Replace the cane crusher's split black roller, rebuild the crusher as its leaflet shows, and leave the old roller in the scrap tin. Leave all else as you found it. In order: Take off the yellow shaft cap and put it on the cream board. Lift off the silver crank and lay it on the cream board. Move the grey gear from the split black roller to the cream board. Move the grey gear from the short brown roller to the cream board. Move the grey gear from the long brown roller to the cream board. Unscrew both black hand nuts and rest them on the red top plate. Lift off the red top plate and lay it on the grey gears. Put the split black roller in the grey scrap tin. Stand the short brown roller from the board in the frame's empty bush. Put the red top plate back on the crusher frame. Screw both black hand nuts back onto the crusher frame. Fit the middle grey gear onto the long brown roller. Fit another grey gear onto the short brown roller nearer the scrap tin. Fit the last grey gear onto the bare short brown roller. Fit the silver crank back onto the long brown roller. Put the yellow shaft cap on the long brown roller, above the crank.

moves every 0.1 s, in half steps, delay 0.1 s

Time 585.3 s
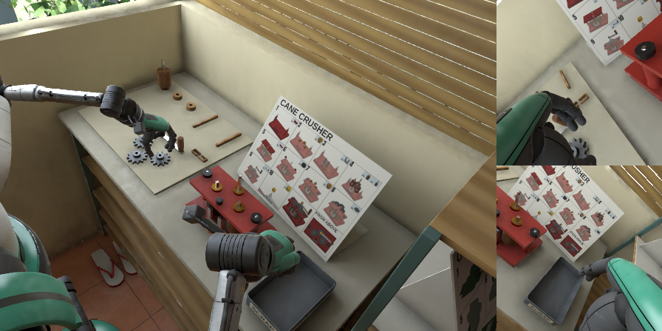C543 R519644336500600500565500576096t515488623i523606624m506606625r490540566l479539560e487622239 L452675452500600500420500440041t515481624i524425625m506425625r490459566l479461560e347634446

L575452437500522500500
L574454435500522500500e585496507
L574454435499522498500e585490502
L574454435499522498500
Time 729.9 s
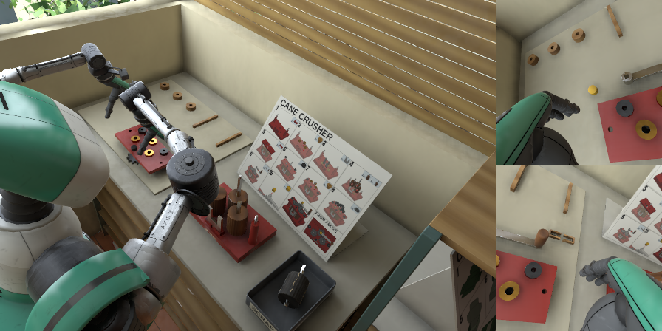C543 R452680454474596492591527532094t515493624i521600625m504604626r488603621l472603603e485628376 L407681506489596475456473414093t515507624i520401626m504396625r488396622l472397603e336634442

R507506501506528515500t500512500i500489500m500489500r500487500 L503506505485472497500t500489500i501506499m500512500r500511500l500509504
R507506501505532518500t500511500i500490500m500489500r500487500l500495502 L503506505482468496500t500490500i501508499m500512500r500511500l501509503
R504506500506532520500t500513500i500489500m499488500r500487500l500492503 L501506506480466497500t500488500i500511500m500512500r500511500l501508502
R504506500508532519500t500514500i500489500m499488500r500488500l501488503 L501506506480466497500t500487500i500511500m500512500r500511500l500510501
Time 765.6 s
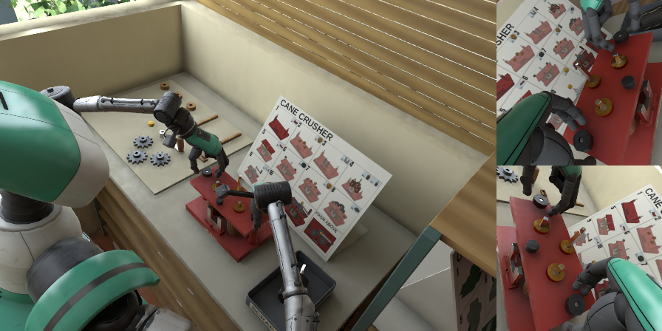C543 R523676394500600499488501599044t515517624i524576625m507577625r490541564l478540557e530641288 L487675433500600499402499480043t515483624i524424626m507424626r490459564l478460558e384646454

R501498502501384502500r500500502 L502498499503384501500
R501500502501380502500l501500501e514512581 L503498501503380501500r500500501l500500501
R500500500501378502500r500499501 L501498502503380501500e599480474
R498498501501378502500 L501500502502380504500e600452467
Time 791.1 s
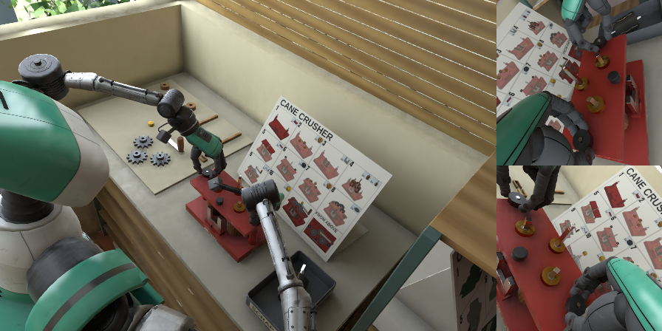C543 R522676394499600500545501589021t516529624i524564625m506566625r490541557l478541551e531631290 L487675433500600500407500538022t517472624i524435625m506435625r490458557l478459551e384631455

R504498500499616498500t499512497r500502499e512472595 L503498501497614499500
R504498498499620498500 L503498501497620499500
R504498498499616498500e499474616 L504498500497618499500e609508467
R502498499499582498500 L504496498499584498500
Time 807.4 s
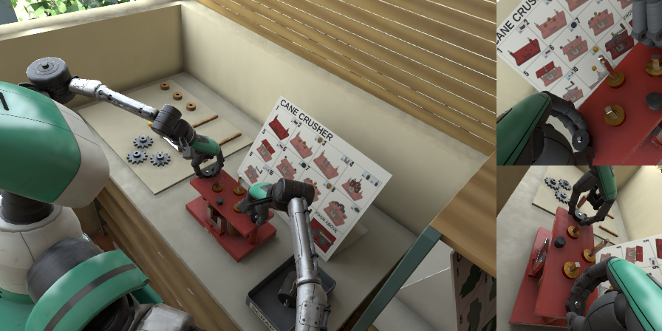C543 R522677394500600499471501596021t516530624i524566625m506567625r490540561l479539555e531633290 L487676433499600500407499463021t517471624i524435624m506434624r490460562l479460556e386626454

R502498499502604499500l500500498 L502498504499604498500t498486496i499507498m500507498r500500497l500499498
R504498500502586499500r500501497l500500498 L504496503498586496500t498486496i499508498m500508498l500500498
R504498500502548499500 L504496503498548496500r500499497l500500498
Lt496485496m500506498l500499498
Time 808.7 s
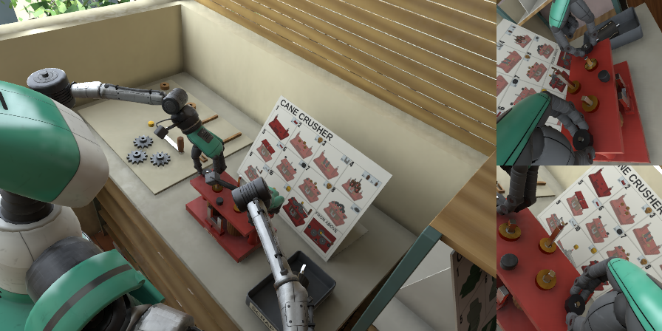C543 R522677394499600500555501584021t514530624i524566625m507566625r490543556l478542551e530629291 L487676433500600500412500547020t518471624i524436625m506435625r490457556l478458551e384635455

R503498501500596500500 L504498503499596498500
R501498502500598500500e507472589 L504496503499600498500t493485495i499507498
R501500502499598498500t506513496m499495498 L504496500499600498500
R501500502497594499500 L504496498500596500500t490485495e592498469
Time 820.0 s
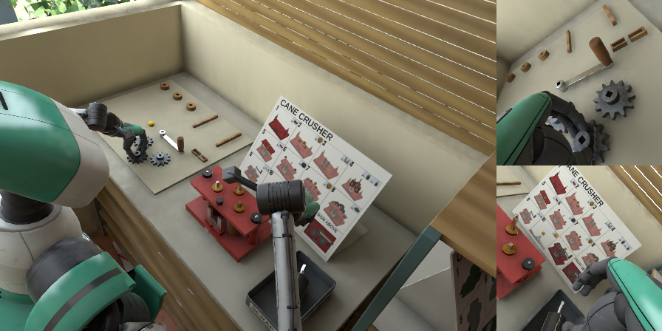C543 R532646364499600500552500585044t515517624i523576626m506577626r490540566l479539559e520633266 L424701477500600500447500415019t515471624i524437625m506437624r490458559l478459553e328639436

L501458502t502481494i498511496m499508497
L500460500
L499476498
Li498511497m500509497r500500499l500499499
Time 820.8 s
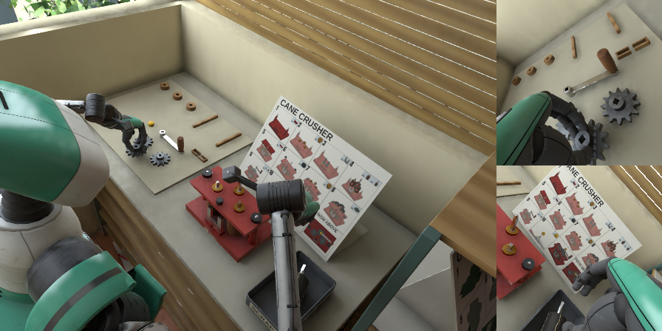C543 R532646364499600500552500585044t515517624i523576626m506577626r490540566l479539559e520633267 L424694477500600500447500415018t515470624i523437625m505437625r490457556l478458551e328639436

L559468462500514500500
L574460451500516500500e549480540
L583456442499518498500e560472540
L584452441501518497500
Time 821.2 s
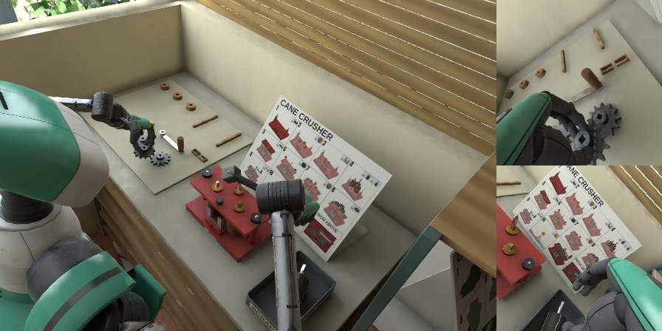C543 R532646364499600500552500585044t515517624i523576626m506577626r490540566l479539559e520633267 L435689470500600499440499420018t515470624i523437625m505437625r490457556l478458551e334637441

L586454440499520498500
L587454442500520500500
L587454442500518500500
L587454442502518499500e581464525
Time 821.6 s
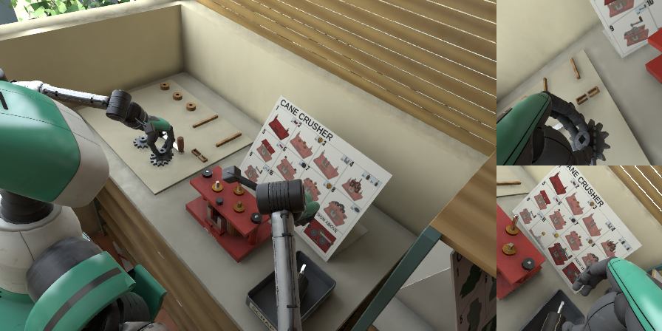C543 R532646364499600500552500585044t515517624i523576626m506577626r490540566l479539559e520633267 L452680458501600499430500428018t515470624i523437625m505437625r490457556l478458551e349631449

L585454443501518497500t500481494e584462516
L585454443499520498500e585464511
L584454441499520498500e587470506
L587454442499520498500e589472500
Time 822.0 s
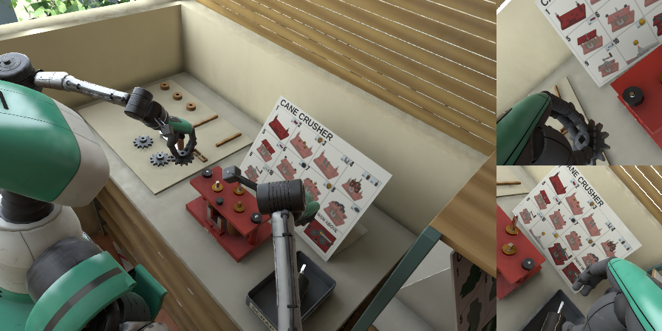C543 R532646364499600500552500585044t515517624i523576626m506577626r490540566l479539559e520633267 L472670445501600499420500440018t515470624i523437625m505437625r490457556l478458551e371622453

L587454442501518497500e590470495
L587456442501518497500e589474489
L586456440502518499500e588476482
L587454442501520497500e585478477
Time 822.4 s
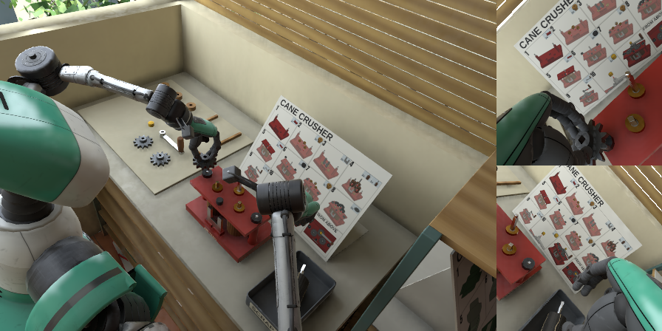C543 R532646364499600500552501585044t515517624i523576626m506577626r490540566l479539559e520633267 L487662434501600499414501449018t515470624i523437625m505437625r490457556l478458551e385618452

L585462443501520497500e583484474
L580472446499518498500e580492471
L560490459499512498500e558498478
L538504473499508498500e535502486
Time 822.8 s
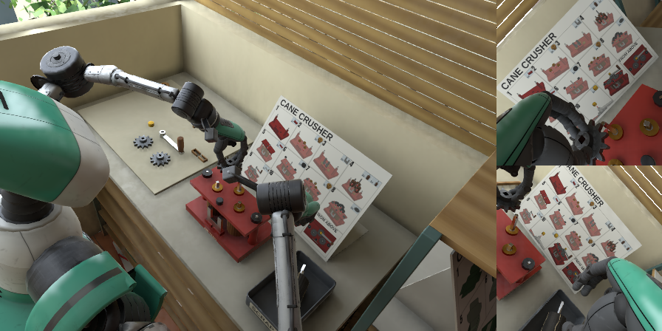C543 R532646364499600500552500585044t515517624i523576626m506577626r490540566l479539559e520633266 L505655423501600499408501461017t515470624i523437625m505437625r490457556l478458551e402615447

L517506489501504497500
hold
hold
hold
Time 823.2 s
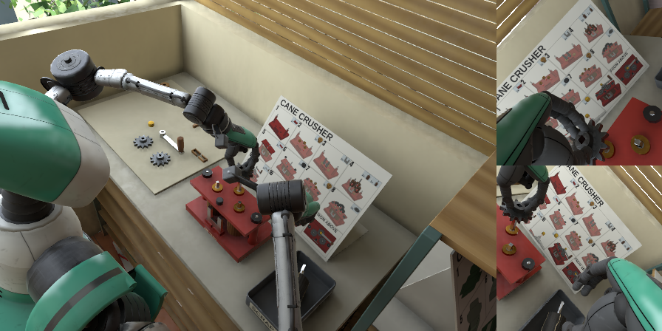C543 R532646364499600500552500585044t515517624i523576626m506577626r490540566l479539559e520633267 L510656419502600499406501465017t515470624i523437625m505437625r490457556l478458551e407615445

hold
L501502497502500499500
L502508495503500496500
L502512495503500496500
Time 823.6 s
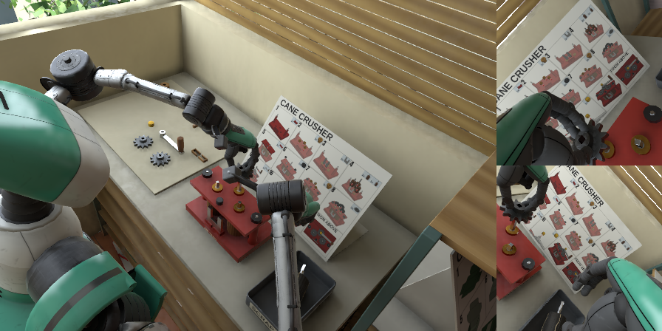C543 R532646364499600500552500585044t515517624i523576626m506577626r490540566l479539559e520633266 L510657419503600500406503465017t515470624i523437625m505437625r490457556l478458551e407615445

L499512498
L499508498
hold
hold
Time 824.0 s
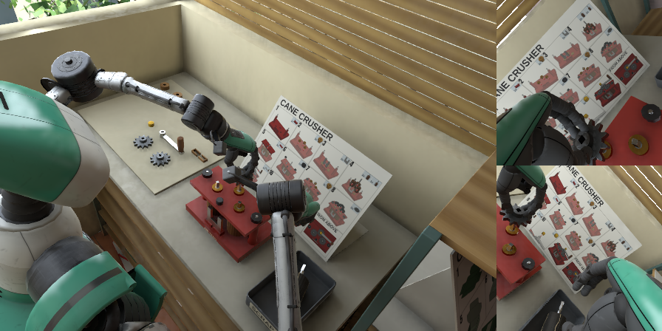C543 R532646364499600500552500585044t515517624i523576626m506577626r490540566l479539559e520633266 L510659418504600501407504465017t515470624i523437625m505437625r490457556l478458551e407616445

hold
L498502501
L498508501
L500510500
L499508498
L499504498
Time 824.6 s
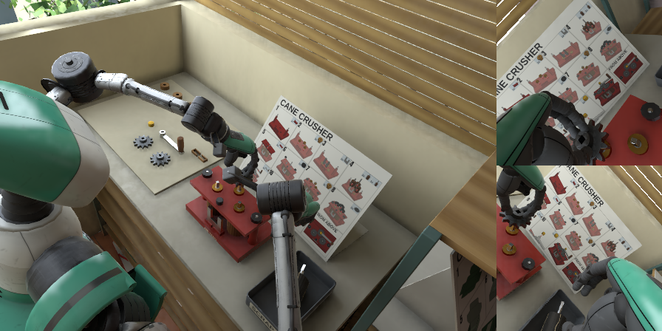C543 R532646364499600500552500585044t515517624i523576626m506577626r490540566l479539559e520633266 L510660419504600501407504465017t514470624i523437625m505437625r490457556l478458551e407617445

hold
hold
L500514500
L499530498
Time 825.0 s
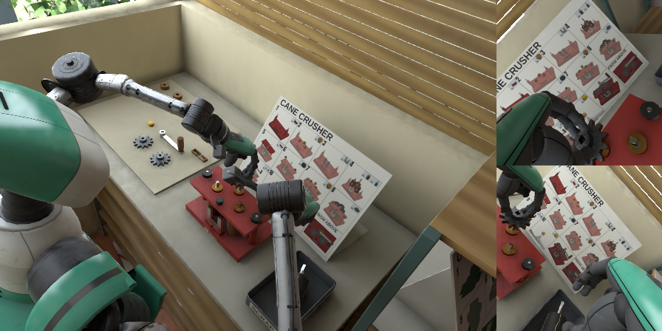C543 R532646364499600500552500585044t515517624i523576626m506577626r490540566l479539559e520633266 L510661418504600501407504465017t514470624i523437625m505437625r490457556l478458551e407617445

L499542498
L499538498
L500532500e501508502
L497524499
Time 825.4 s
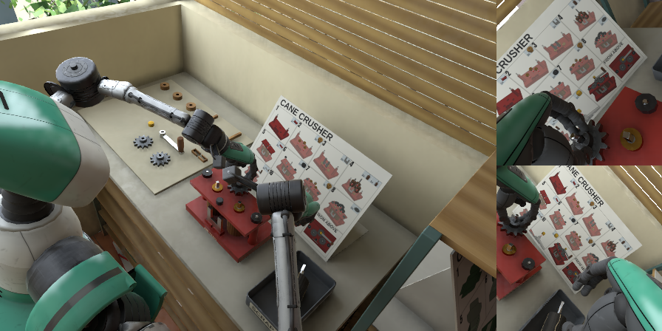C543 R532646364499600500552500585044t515517624i523576626m506577626r490540566l479539559e520633266 L510670418504600501407504465017t514470624i523437625m505437625r490457556l478458551e408621446

L499510498
hold
Lt501482494i498512496m501509496
hold
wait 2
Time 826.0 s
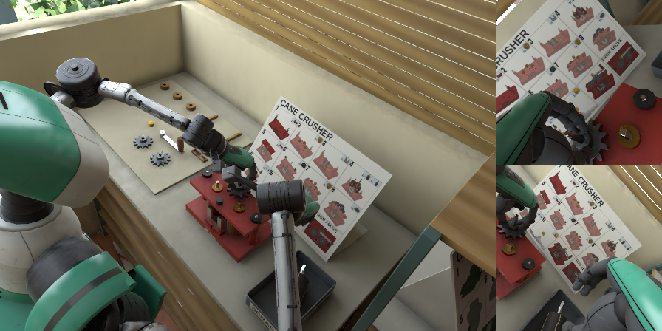C543 R532646364499600500552500585044t515517624i523576626m506577626r490540566l479539559e520633266 L510671418504600501407504465017t514470624i523437625m506437625r490457556l478458551e408621446

L500502500t501491497i499506498m500504498
Lt501500500i500501500m499500500
Lt500501500i500499500m500499500
Lt500501500i500498500m500499500
Lt500502500i500498500m500498500
Lt500503500i500497500m500497500
Lt500510500i500491500m500491500r500500503l501502502
Lt501514500i500490500m500490500r500501504l500501503
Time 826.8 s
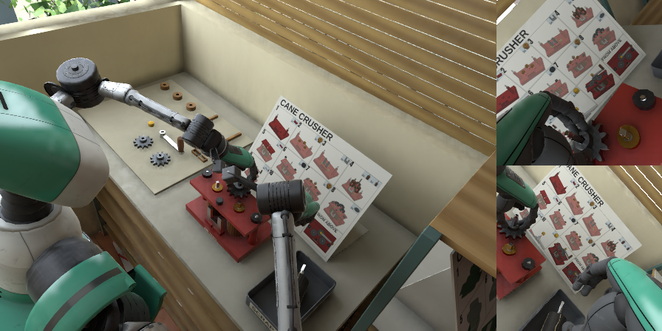C543 R532646364499600500552500585044t515517624i523576626m506577626r490540566l479539559e520633266 L510672418504600501407504465024t514473624i524433625m506433625r490457556l478458551e408621446

Lt501514501i500492500r500502507l501502505
Lt501511501
Lr499499503l500500502
Lt500501500r500500502l500500502
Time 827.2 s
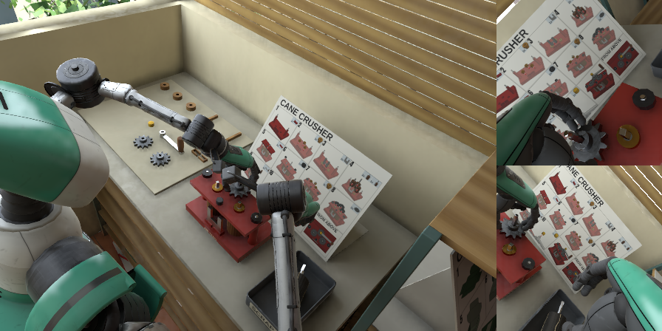C543 R532646364499600500552500585044t515517624i523576626m506577626r490540566l479539559e520633266 L510672418504600501407504465050t515489624i524424625m506424625r490459563l478460556e408621446

R502500499 L500488500t500495500r500500502
R504500495 L500468500t500494500l500500502
R508498494 L499440503r500501501
R509498491 L496416505r500501501l501500501
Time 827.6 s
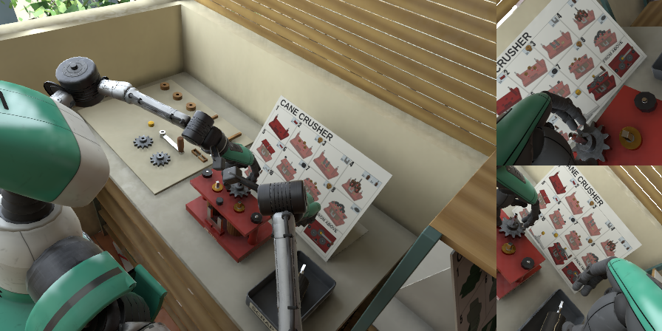C543 R533646363499600500552500585044t515517624i523576626m506577626r490540566l479539559e520633266 L510666418504600501407504465045t515484624i524424625m506424625r490459565l478460559e407619446

R510498490 L478428518500496500500e476468502
R511500487 L451468540500488500500e449482516
R514500488 L428510561499484503500l500501501e428502527
R516500487 L420534568499484503500e419518530
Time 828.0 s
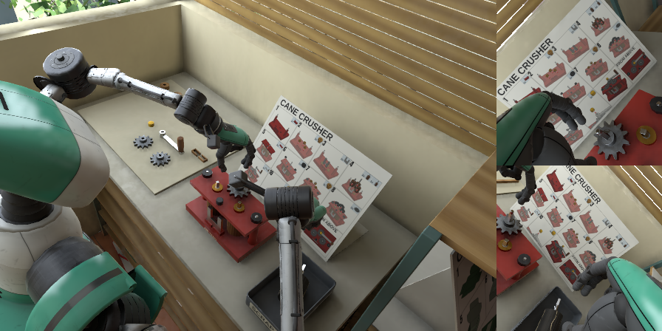C543 R535646361499600500552500585044t515517624i523576626m506577626r490540566l479539559e518634264 L502658425504600501409504459044t515483624i524424625m506424625r490460566l479461559e398616448

R519500485 L420540568499484503500e420520525
R521498480 L423542564499482503500
R523498479 L423542564499482503500
R523500479 L423544564499482503500
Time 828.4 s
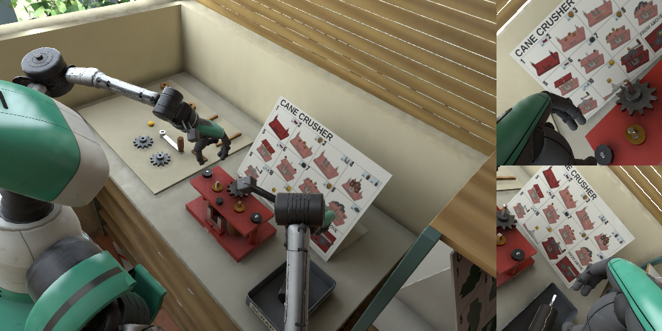C543 R539646358499600500552500585044t515517624i523576626m506577626r490540566l479539559e517635263 L488666437503600501414503449044t515483624i524424625m506424625r490460566l479461560e386619452

R523500479 L424544566498484501500
R523500479 L423546564498484501500e420524500
R522498482 L423546564499484503500
R518498483 L423544564499482503500
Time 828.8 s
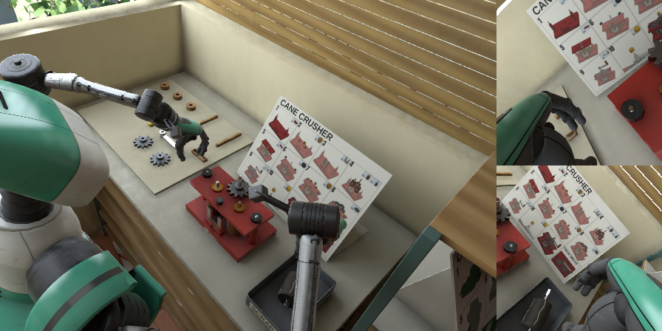C543 R543646354499600500552500585044t515517624i523576626m506577626r490540566l479539559e515636260 L473675451502600500420502440044t515483624i524424625m506424625r490460566l479461560e369625454

R517498484 L423546564499482503500
R515500485 L425546563499484503500
R514500488 L427546562499484503500
R510500490 L428544561501484502500
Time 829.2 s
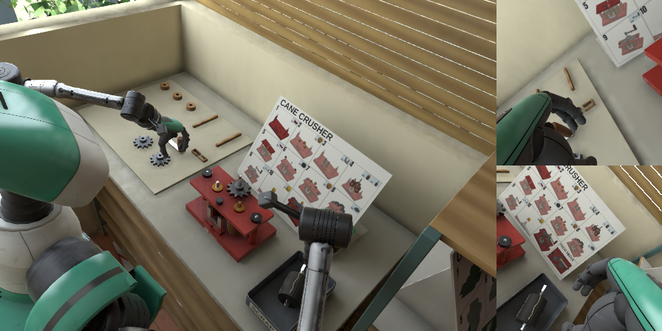C543 R547646351499600500552500585044t515517624i523576626m506577626r490540566l479539559e514637259 L457684464501600500428500431044t515483624i524424625m506424625r490460566l479461560e354631451

R510498493 L438538554500486500500
R508498494 L452528542500488500500
R506500494 L469518526
R503500496
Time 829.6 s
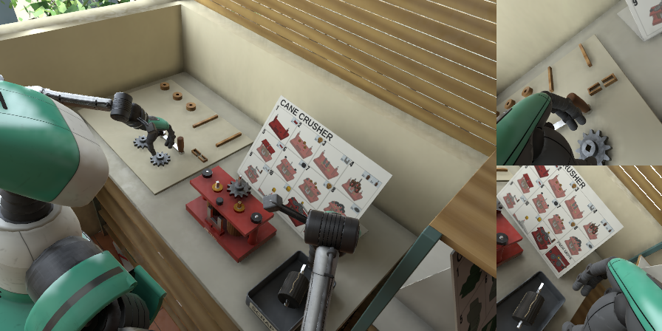C543 R549646349499600500552500585044t515517624i523576626m506577626r490540566l479539559e514637259 L445691474501600499435500424044t515483624i524424625m506424625r490460566l479461560e344635447

L496502502
hold
hold
L498518505500504500500t500495500i500505500m500504500
L498536508500510500500e500500500
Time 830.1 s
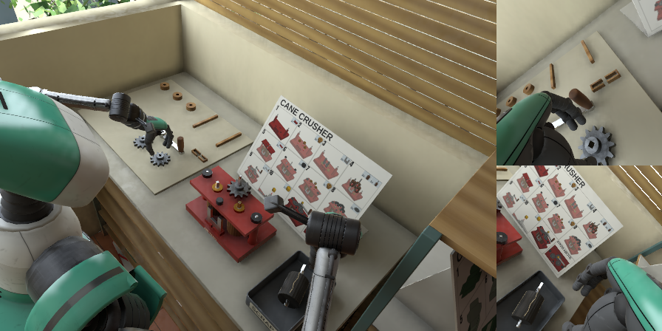C543 R549646349499600500552500585044t515517624i523576626m506577626r490540566l479539559e514637259 L445692475501600500435500424044t515483624i524424625m506424625r490460566l479461560e343636447

L497548506t500495500i500505500m500504500
L499542503500504500500t500496500i500504500m500504500
L499530498t500496499m500502500l500500499
Lt499499500
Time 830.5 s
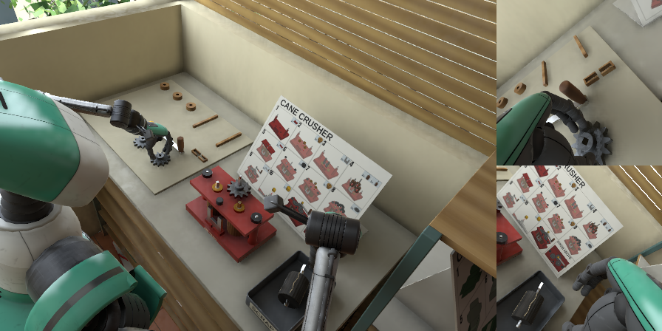C543 R549646349499600500552500585044t515517624i523576626m506577626r490540566l479539559e514637259 L444700476500600499432500427033t516478625i524430625m506429625r490460566l479461560e343636447

Lt500496499i500502500m500502500
Lt501488498i499506499m500505499r500500498l501499498
Lt502480494i499510497m500509497r500500497l501499497
Lt501481494i499511497m500508497r500500497
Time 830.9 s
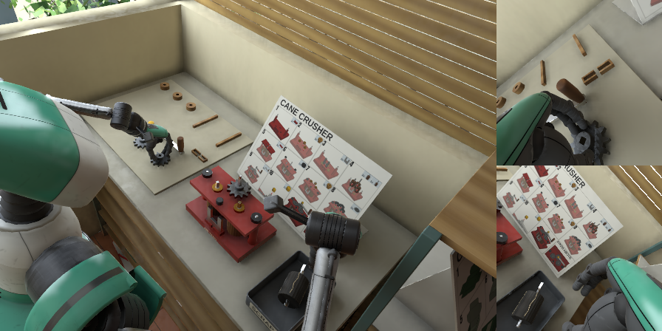C543 R549646349499600500552500585044t515517624i523576626m506577626r490540566l479539559e514637258 L444701476501600500432500427026t515473624i523432625m506432625r490460566l479461559e343637447

L498502501t501484495i499509498m500507498r500500497l500500498
Lr500500497l500500498
Lt501484495i499510498r500500497l500500498
L500502500t501482495m500507498r500500497l501499498
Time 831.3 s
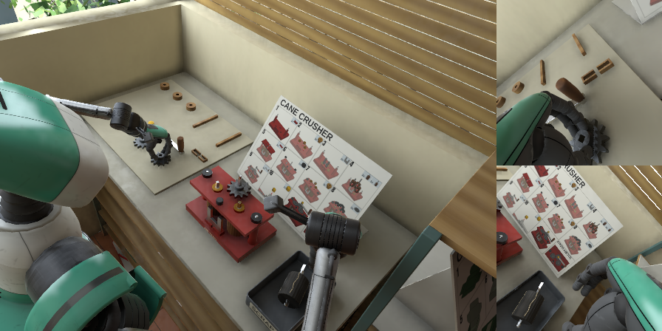C543 R549646349499600500552500585044t515517624i523576626m506577626r490540566l479539559e514637258 L444701476501600500431500427018t516469623i523436625m506436624r490460561l479460555e343637447

Lr500499497l500499498
L500502500
Lt501482494i499510497r500499498l500499498
L500496500
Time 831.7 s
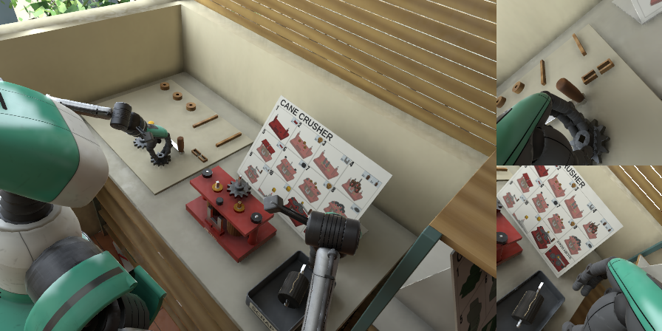C543 R549646349499600500552500585044t515517624i523576626m506577626r490540566l479539559e514637258 L444701476500600500432500427018t516469624i524436625m506436624r490459558l479459553e343637447

L500486500
L500472500r499499499
L500456500
L500460500
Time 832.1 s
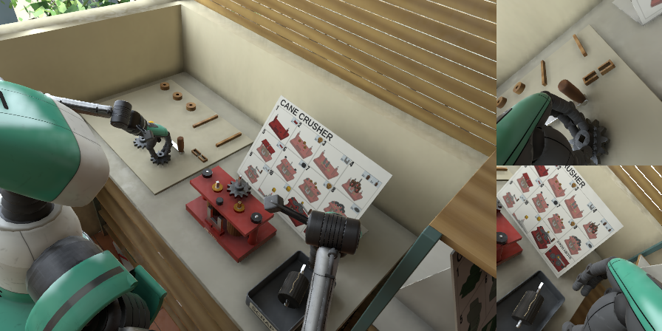C543 R549646349499600500552500585044t515517624i523576626m506577626r490540566l479539559e514638259 L444698476500600499432500427018t515469624i524436625m506436624r490459557l479458551e343636446

L500476500t503482494i498510497r500498499
hold
L500498500
hold
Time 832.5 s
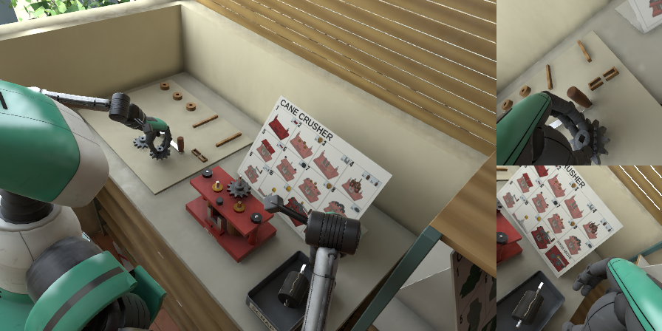C543 R549646349499600500552500585044t515517624i523576626m506577626r490540566l479539559e514637258 L444694476500600499431500427018t515469624i524436625m506436624r490457556l479458551e342636446

L503496496
L512486484500502500500
L527476470500504500500
L546460450500506500500
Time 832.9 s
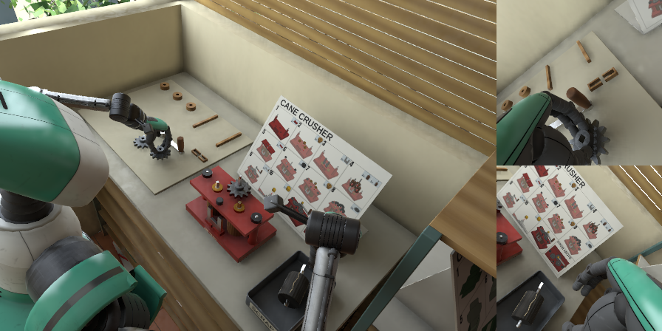C543 R549646349499600500552500585044t515517624i523576626m506577626r490540566l479539559e514637259 L445693475500600499431500427018t515469624i524436625m506436624r490457556l479458551e343635447

L559450437500508500500e547476520
L566444428500508500500t504482494e561468522
L568444427500508500500e565464520
L569442425500508500500
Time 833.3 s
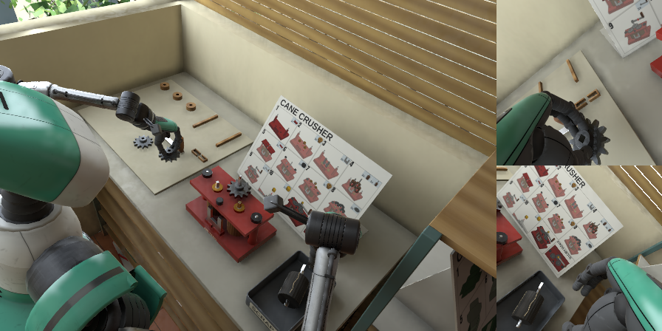C543 R549646349499600500552500585044t515517624i523576626m506577626r490540566l479539559e514638259 L456684464500600499428500431018t515469624i524436625m506436624r490457556l479458551e352631450

L569442425500510500500
L569442425500510500500
L569444425499508498500
L569448425499508498500e583460499
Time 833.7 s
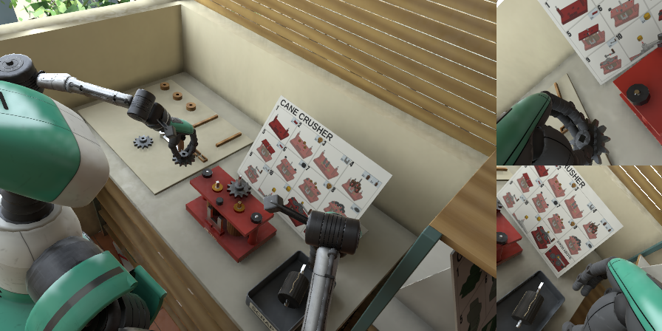C543 R549646349499600500552500585044t515517624i523576626m506577626r490540566l479539559e514638259 L470673448500600500423500436018t516469624i524436625m506436624r490457556l479458551e367625453

L570452424499510498500
L572454423500510500500
L573458420500510500500
L575460419501510497500e590468472
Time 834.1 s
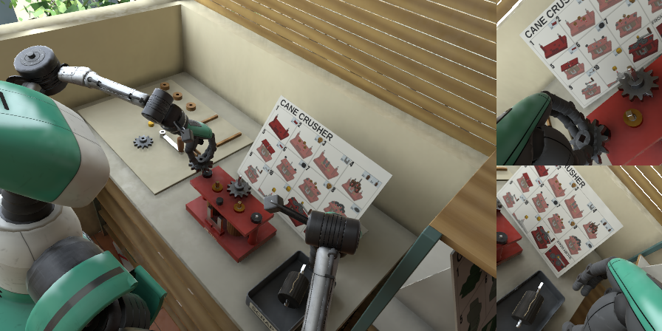C543 R549646349499600500552500585044t515517624i523576626m506577626r490540566l479539559e514638259 L484664432500600499420500441018t516469624i524436625m506436624r490457556l479458551e384617452

L573462420501508497500e587470467
L575468419499508498500e587472460
Re500500500 L575480419499510498500
L567504426499510498500
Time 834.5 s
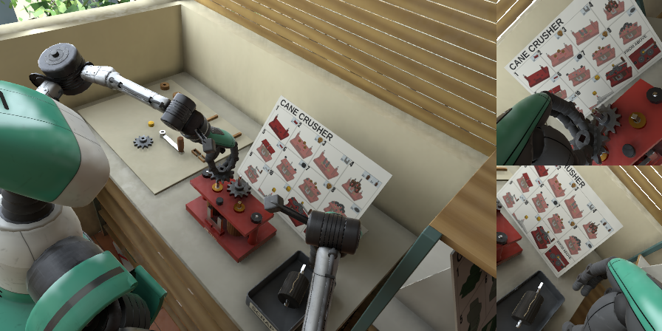C543 R549646349499600500552500585044t515517624i523576626m506577626r490540566l479539559e514637259 L499656416500600499416500446018t516469624i524436625m506436624r490457556l479458551e403612445

L556528439500508500500
L533542464
L511546487e516514496
L497530499e501506502
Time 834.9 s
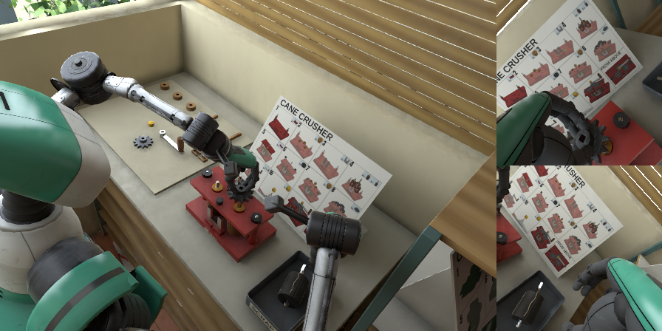C543 R549646349499600500552500585044t515517624i523576626m506577626r490540566l479539559e514638259 L511661403500600499413499450018t516469624i524436625m506436624r490457556l479458551e416613439

L496510502i498512496
hold
hold
L498504501501504497500
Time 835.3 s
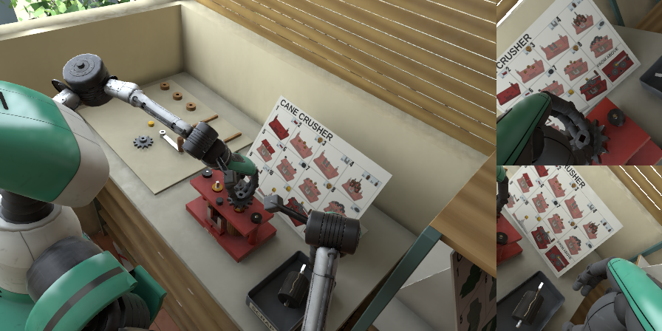C543 R549646349499600500552500585044t515517624i523576626m506577626r490540566l479539559e514638259 L511665403500600499413500450018t516469624i524436625m506436624r490457556l479458551e416614439

L496508500503508496500
L496514500503508496500
L497514499
L500510500
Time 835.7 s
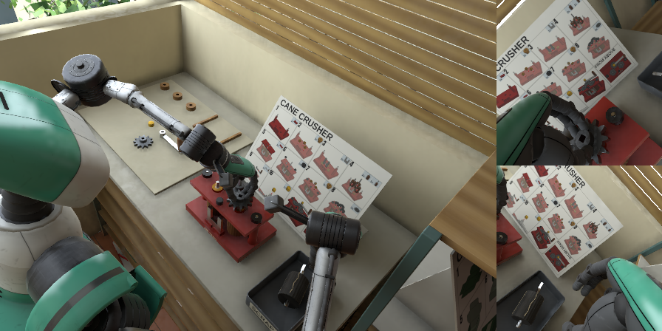C543 R549646349499600500552500585044t515517624i523576626m506577626r490540566l479539559e514638259 L510666403502600500411502454018t516469624i524436625m506436624r490457556l479458551e415615440

hold
L500498500
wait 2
L500502500
L500508500
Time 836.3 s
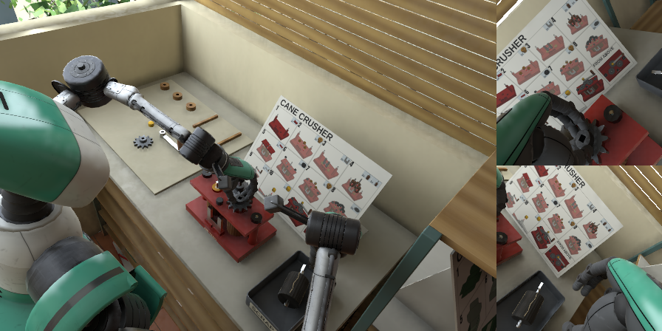C543 R549646349499600500552500585044t515517624i523576626m506577626r490540566l479539559e514638259 L510668404503600500411502454018t516469624i524436625m506436624r490457556l479458551e415616440

L499512498
L499510498
hold
hold
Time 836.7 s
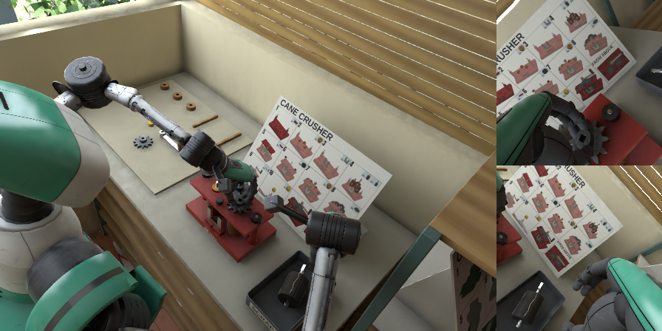C543 R549646349499600500552500585044t515517624i523576626m506577626r490540566l479539559e514638259 L510670403503600500411503454018t517469624i524436625m506436624r490457556l479458551e416617440

L498502501
hold
hold
hold
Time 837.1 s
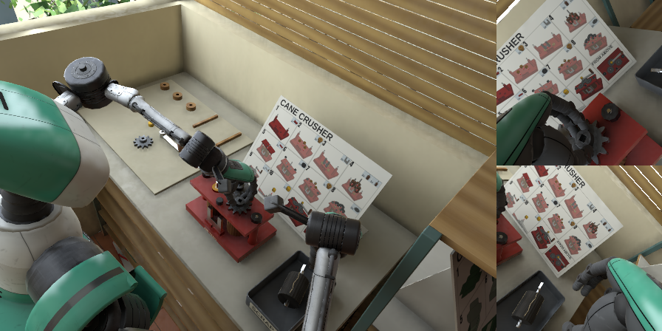C543 R549646349499600500552500585044t515517624i523576626m506577626r490540566l479539559e514638259 L510670403503600500411503454018t517469624i524436625m506436624r490457556l479458551e416617440

L498506501
L500512500
hold
hold
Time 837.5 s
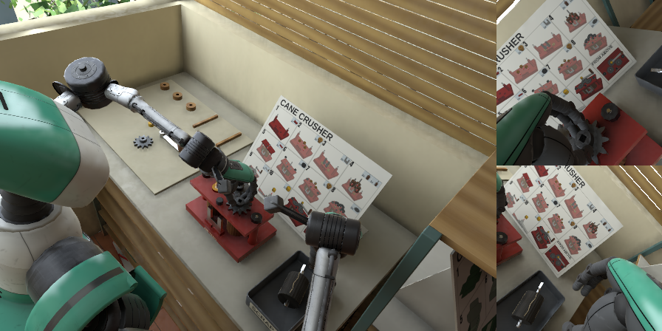C543 R549646349499600500552500585044t515517624i523576626m506577626r490540566l479539559e514638259 L511671403503600501411503454018t517469624i524436625m506436623r490457556l479458551e416617440

L498510501
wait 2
L498502501
L498494501
L501492502498494501500
